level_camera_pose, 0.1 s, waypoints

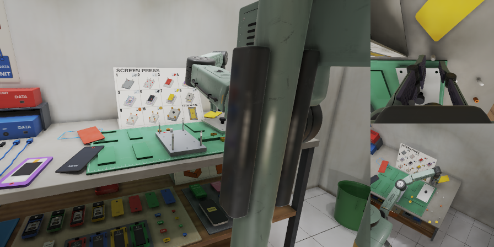R 166 215 1033, 0 100 -1, 93 0 36, 27. Base. Camera 284, 0 28 96, 100 -1 0
R542554508500600499593500536027 B500500500

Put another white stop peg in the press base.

R542556510500600500593500536027
